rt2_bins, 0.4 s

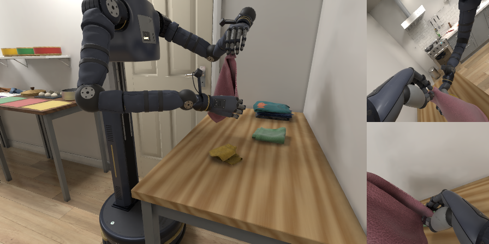R 545 -74 972, 24 91 -35, 97 -22 9, 8, tips 15 36 124, 21 58 125, 4 60 125, -12 57 122, -27 58 109. L 505 -24 1169, -4 -34 -94, 11 93 -34, 0, tips 18 -41 123, 21 -58 125, 4 -54 124, -12 -52 121, -27 -54 109. Base. Camera 650 -878 1172, -36 87 -32, 93 38 -2

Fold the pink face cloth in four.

0 128 128 128 128 128 128 255 129 138 125 128 122 126 129 125 127 128 127 128 128 127 128 128 128 128 128 128 128 255 128 128 128 128 128 128 128 128 128 128 128 128 128 128 128 128 128 128
